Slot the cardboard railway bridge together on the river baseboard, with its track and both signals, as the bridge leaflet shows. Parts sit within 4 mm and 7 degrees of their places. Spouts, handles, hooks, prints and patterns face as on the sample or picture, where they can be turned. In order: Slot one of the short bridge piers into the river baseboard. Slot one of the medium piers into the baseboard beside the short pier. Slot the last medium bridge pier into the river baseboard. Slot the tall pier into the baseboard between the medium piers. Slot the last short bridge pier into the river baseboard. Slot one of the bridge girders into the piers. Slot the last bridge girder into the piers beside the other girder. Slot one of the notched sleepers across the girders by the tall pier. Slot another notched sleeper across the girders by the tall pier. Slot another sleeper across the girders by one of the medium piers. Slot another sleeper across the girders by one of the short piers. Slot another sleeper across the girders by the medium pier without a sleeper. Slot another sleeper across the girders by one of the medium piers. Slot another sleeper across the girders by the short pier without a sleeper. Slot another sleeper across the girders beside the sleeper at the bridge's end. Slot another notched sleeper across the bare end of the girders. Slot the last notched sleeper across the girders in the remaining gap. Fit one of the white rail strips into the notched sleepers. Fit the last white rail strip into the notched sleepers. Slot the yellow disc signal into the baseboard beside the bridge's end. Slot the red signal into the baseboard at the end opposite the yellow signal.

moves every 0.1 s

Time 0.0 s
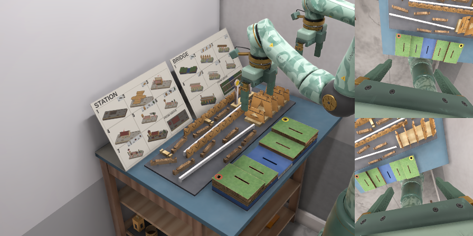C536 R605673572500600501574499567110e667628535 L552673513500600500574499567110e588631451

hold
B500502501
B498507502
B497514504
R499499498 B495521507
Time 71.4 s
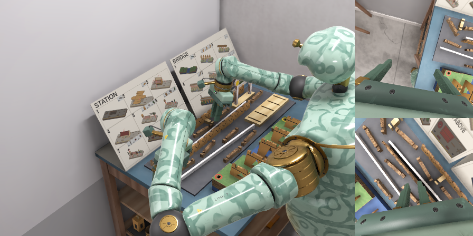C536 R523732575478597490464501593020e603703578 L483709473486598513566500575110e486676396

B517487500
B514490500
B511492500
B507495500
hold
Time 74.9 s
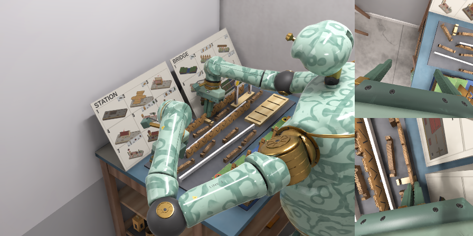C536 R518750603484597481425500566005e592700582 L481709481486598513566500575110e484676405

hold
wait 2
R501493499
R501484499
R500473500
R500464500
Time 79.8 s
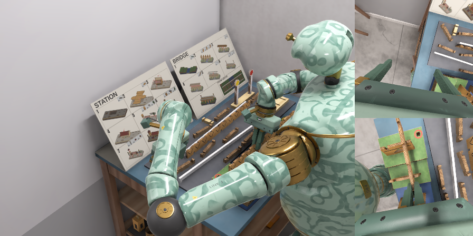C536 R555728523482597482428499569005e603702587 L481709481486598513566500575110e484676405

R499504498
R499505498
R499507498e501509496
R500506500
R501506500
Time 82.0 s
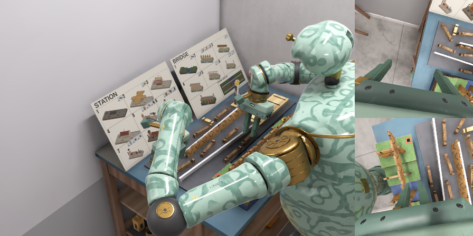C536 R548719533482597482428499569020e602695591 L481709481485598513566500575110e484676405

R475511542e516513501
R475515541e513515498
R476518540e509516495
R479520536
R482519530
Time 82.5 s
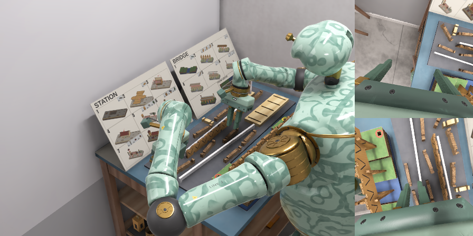C536 R537727554482597482427500568020e608702590 L481709481486598513566500575110e484676405

R487516520
R493512511
R497507504
R499503501500499500500
hold
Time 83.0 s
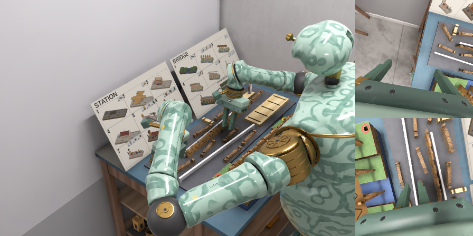C536 R534732558483597482426500568020e608706588 L481709481485598513566500575110e484676405

hold
hold
B492503500
B478508500
B465513500
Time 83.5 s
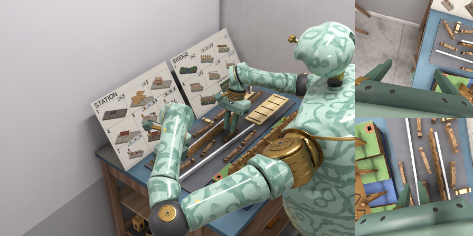C536 R537732554483597481426500568020e610706584 L484710477486598513566500575110e486676401

B459516500
B462515500
B472511499
B487506499
hold
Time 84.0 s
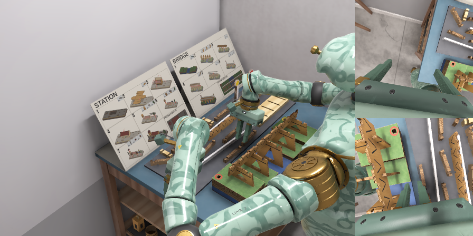C536 R545732539482597482426499568020e618706569 L491709462485598513566500575110e494676386

hold
hold
hold
hold
hold
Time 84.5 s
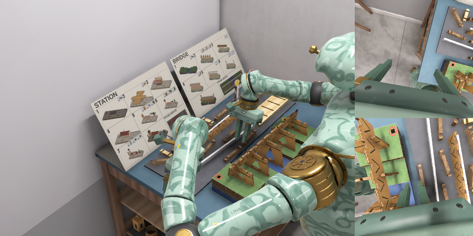C536 R544732540483597482426499568020e618706569 L491709463485598513566500575110e493676386

R497496504
R494492510
R488492520
R482495529
R477497538500499500500
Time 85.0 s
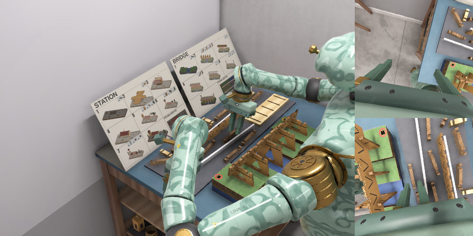C536 R538729550483597481426500568020e615702570 L491709463485598513566500575110e493676386

R474500543e482494493
R473504545e478495490
R473509543
R476513538501499501500
R482517530
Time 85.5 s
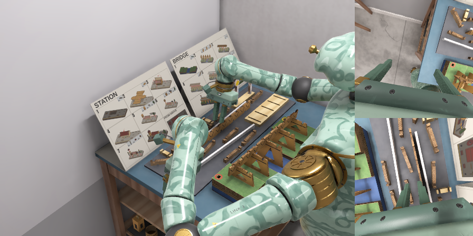C536 R526734572484597480425501566020e604698565 L491709463485598513566500575110e493676386

R490518518
R496515508
R499509502
hold
hold
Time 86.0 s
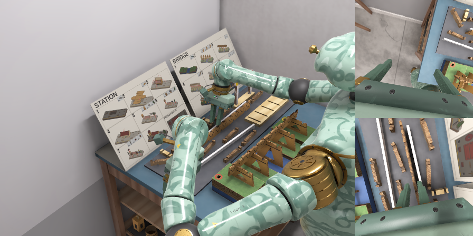C536 R524739575483597481425500566020e601698563 L491709463486598513566500575110e493676386

hold
R500505500500500499500
R500511500
R500517500
R500519500
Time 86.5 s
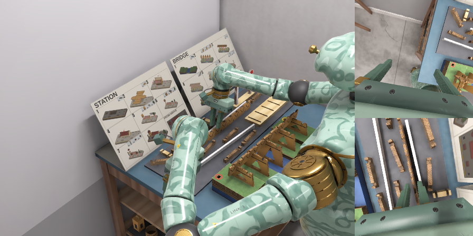C536 R524744576484597481425501566020e600699562 L491709463486598513566500575110e494676386

R501515500
R501510499
hold
R500501500
hold
R500499500500500500480
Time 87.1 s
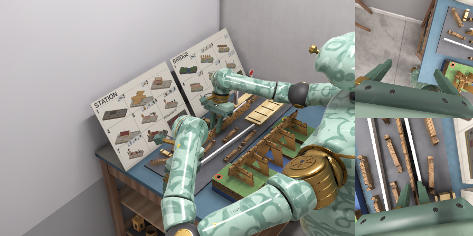C536 R524748576484597481425501566020e600701561 L491709463486598513566500575110e494676386

hold
hold
hold
hold
hold
R501493500
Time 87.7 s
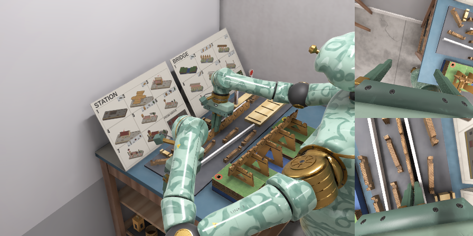C536 R524748576484597481425501566005e600701561 L491709463486598513566500575110e494676386

R501484500
R502472498
R505464494
R514461483500501500500
R524464472
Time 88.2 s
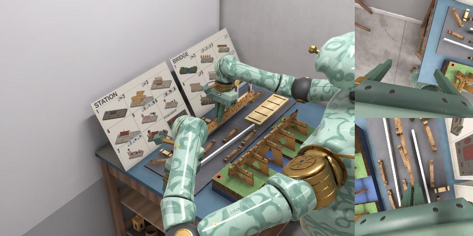C536 R528732571483597482426499567005e603698565 L491709463486598513566500575110e494676386

R531470464
R534473461499500500500
R534476459
R535478459
R536480458499500499500e516489513
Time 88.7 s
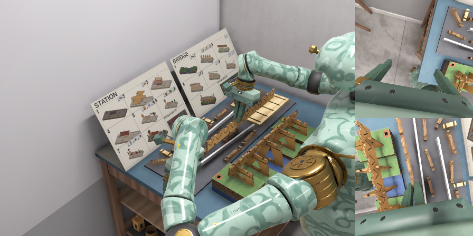C536 R544718550482597483426498568005e617696574 L491709463486598513566500575110e494676386

R536481458499501499500e513489511
R536482458e510487510
R536483457e506485508
R537487456499500499500e503487507
R536493459499501500500e500490504
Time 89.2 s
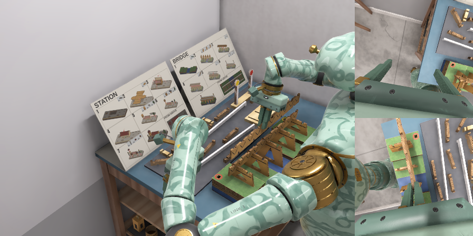C536 R562710527481597483427498569005e621689578 L491709463486598513566500575110e494676386

R527508469e502504500
R517521480e504517495
R508524490
R503519496
R500510499
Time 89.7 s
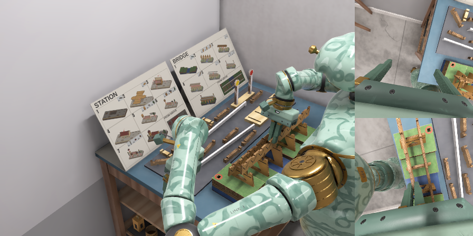C536 R568720519482597482428499569005e624695577 L491709463486598513566500575110e493676386

hold
hold
hold
R501501500
R502503501
R502505501
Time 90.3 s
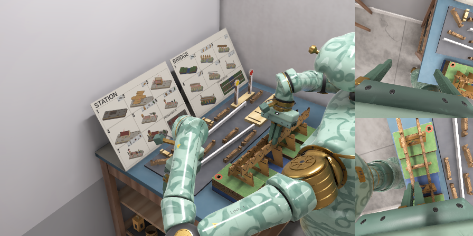C536 R568721520481597482428499569005e624697576 L491709463486598513566500575110e493676386

R501505501
R500505500
R500505499
R499505498
R499505498
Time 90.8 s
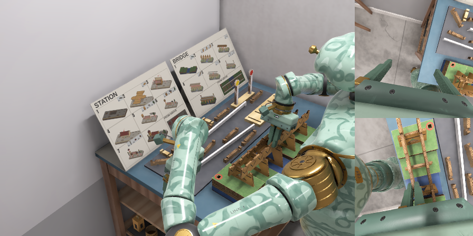C536 R567724519482597482428499569005e625699575 L491709463486598513566500575110e493676386

R499505498
R500505499
R500505499
R501505500
R500505500
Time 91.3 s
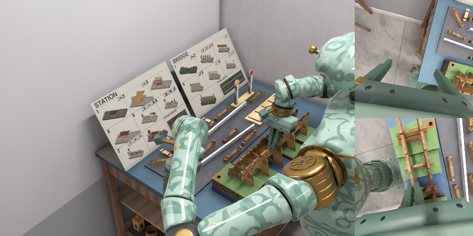C536 R567727519482597483428499569005e626701574 L491709463486598513566500575110e493676386

R499504499
R499503498500500501500
R499504498e503508495
R500505500e505509496
R501506501e506508497
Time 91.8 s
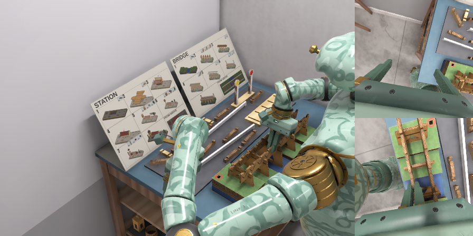C536 R567728519481597483428498569005e627703573 L491709462485598513566500575110e494676386

R502507501
hold
R501507501
hold
hold
R500504500
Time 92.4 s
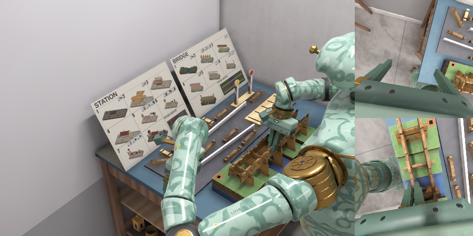C536 R568728519481597483428498569005e628704573 L491709462486598513566500575110e493676386

R500501500500500500521
R500500499
hold
R501499499
hold
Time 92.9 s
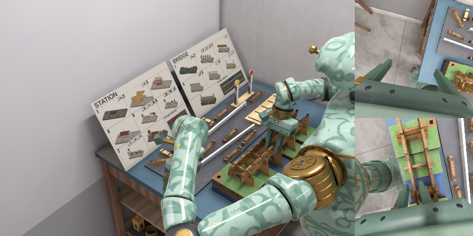C536 R568728519481597483428498569026e627704573 L491709463485598513566500575110e493676386

hold
hold
Re500493504
Re499480511
Re499470515
Re499466515
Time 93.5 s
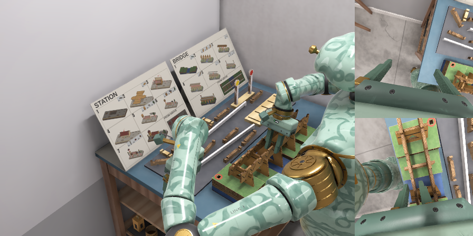C536 R568728519481597483428498569026e627696577 L491709463486598513566500575110e493676386

Re498464513
Re498463512
Re497463509
Re496463507
Re496465505
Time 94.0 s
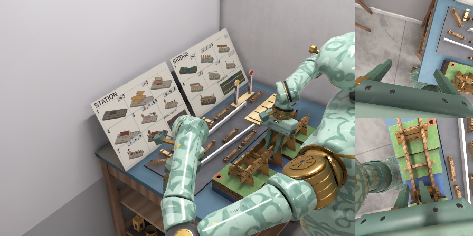C536 R568728519481597483428498569026e626677583 L491709463485598513566500575110e493676386

hold
hold
hold
R500493501501500499500
R499485502
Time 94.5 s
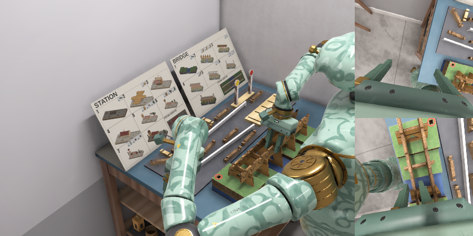C536 R568727519481597483428498569026e625671583 L491709463486598513566500575110e493676386

R493475505502500498500
R485472511503500497500
R472482520504500496500
R462498528505500495500
R459515530506500494500
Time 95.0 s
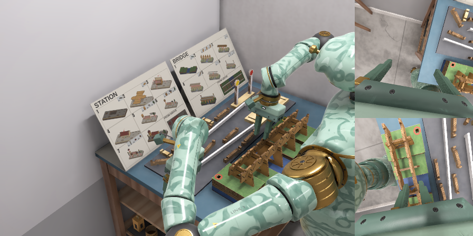C536 R557718528487599489428499569026e618662582 L491709463485598513566500575110e493676386

R461527529507500494500
R466536526507500494500
R470541523506500495500
R477542517505500497500
R485540512504500498500
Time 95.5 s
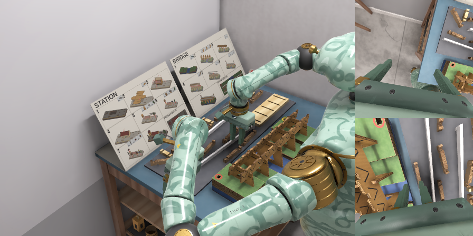C536 R540736541499600498428500569026e605671575 L491709463485598513566500575110e493676386

R493531506503500499500
R498521502
R500511500501500500500
hold
hold
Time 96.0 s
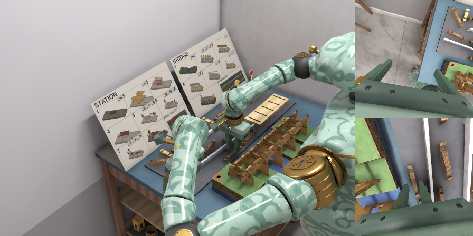C536 R538746543501600501428500569026e602677572 L491709463485598513566500575110e493676386

hold
hold
hold
R501500500
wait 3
R500505500
R501511500
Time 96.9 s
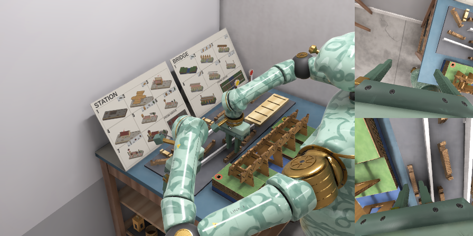C536 R538747543500600501428500569026e602678572 L491709463486598513566500575110e493676386

R501514500
R500515500500500501500
R500512500
R501509499
hold
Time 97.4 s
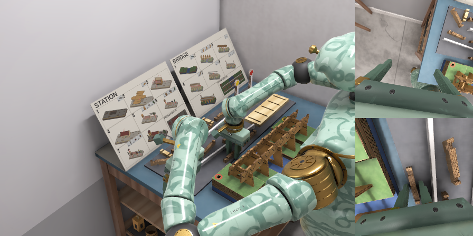C536 R538754543500600501428499569026e602682572 L491709463486598513566500575110e493676386

R500501500
hold
R500499500500500500482
hold
R501500500
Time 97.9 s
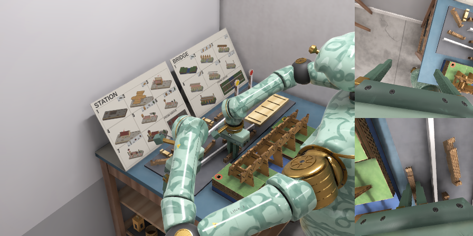C536 R538754543500600501428499569011e602682571 L491709463486598513566500575110e493676386

hold
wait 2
R500494500500501500500
R500487500500503500500
R501480500500507500500
R502476499500511500500
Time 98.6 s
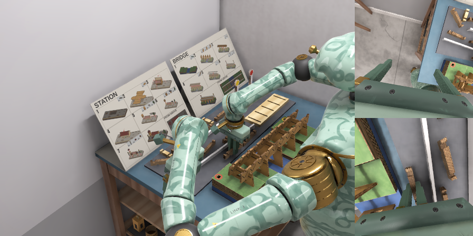C536 R538748543500600501433499574011e603679572 L491709463486598513566500575110e493676386

R503473499500515500500
R505473499500517500500
R506474499500518499500
R507476498500518499500
R508477498500518500500
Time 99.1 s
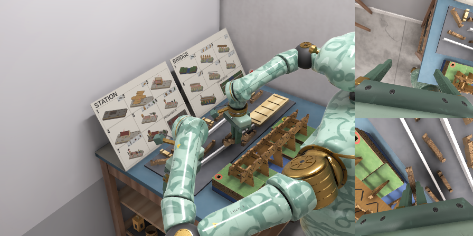C536 R541735543500600501459499591011e604669575 L491709463486598513566500575110e493676386

R509479498500518500500
R511480498499518500500
R512481498499518500500
R512482497500518500500
R513483497500518499500
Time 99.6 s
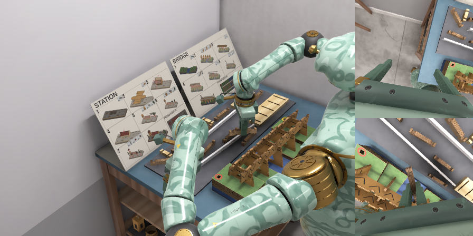C536 R547725541499600501492499600011e608659577 L491709463486598513566500575110e493676386

R515484496500518499500
R516486496500518500500
R517487496500518500500
R518488496500518500500
R519489496500518500500
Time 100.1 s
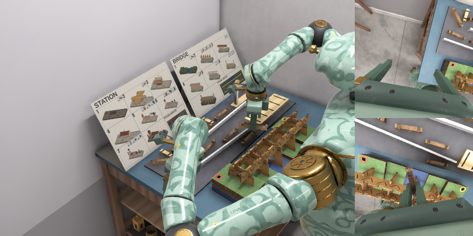C536 R555718539499600501525499597011e613650578 L491709463486598513566500575110e493676386

R520491496500518499500
R522492496499518499500
R523494495499518500500
R525498494500518500500
R526501494500517500500
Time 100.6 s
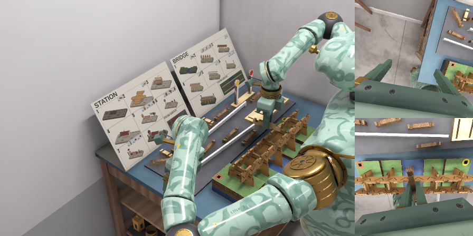C536 R567715536499600501556500583011e621643580 L491709463486598513566500575110e493676386

R524507495500516499500
R520512496500513499500
R512514497500509500500
R504513498500505500500
R501508499
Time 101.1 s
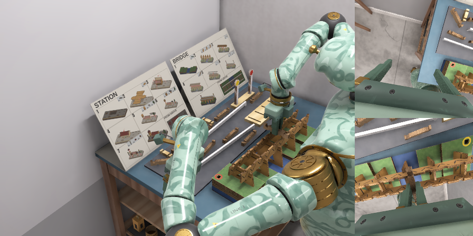C536 R574721534500600500569500572011e624644581 L491709463486598513566500575110e493676386

R500503500
hold
hold
hold
R500502500
R500504500
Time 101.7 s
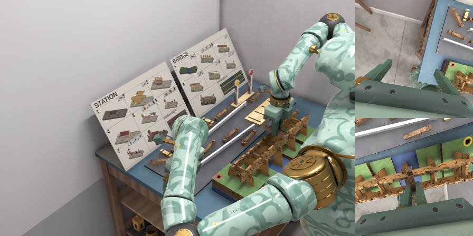C536 R574722534500600501569500572011e624645581 L491709463486598513566500575110e493676386

R500505499500499501500
R500506499
R501506499
R501505500
R501505500
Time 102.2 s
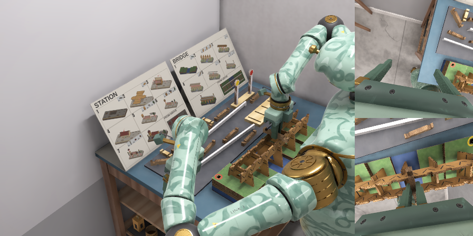C536 R574725534499600501569500573011e623647581 L491709463486598513566500575110e493676386

R501504501
R501502502
R500502502
R498503500
R498503498
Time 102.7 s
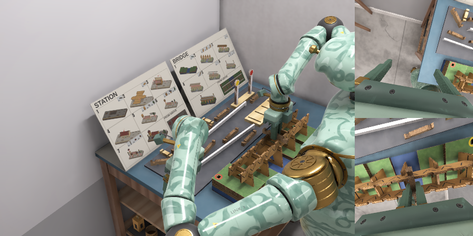C536 R574726534499600501569500573011e623648581 L491709463485598513566500575110e493676386

R500502497
R502502497
R504502498
R503504501
R502505503
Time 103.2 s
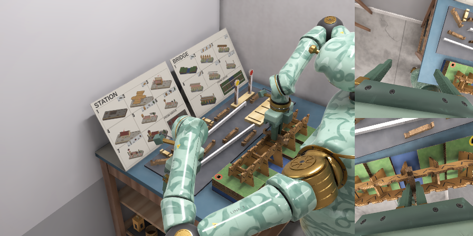C536 R574726534499600501569500573011e623648581 L491709462486598513566500575110e493676386

hold
hold
R501503500
R500501499500500500514
R500500499
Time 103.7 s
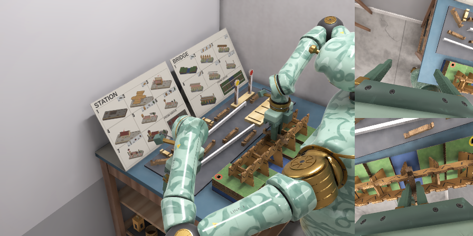C536 R574727534499600500569500573025e623648581 L491709463486598513566500575110e493676386

hold
hold
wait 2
R500493501
R499487504
R494483512500499500500
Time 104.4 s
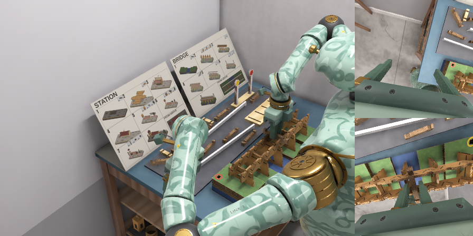C536 R574724535499600500569501573025e624647581 L491709463486598513566500575110e493676386

R487484522500498500540
R481494532500498500540
R478506538500498500540
R478517539500497500540
R478524538501497500527
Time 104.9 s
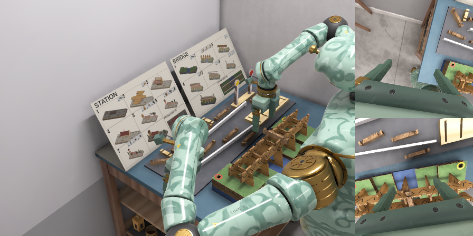C536 R565724551499600500566501575105e627650583 L491709463485598513566500575110e493676386

R480530535501498500500
R483535530501498500500
R487536523501498500500
R491534515501498501500
R496527507
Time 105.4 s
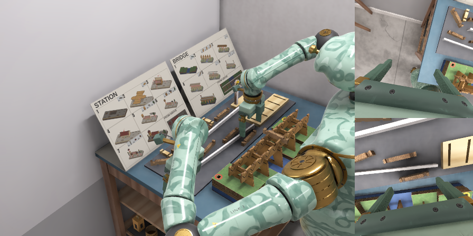C536 R557741566500600500563500578110e623662583 L491709463485598513566500575110e493676386

R499519502
R500509500500500500500
hold
hold
R500505499
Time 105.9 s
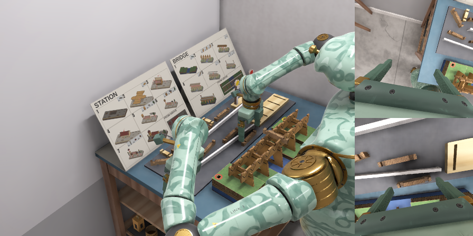C536 R557746567500600500562500578110e622665583 L491709463486598513566500575110e493676386

R500511500
R500515500
R500515500
R501512500
R501509499
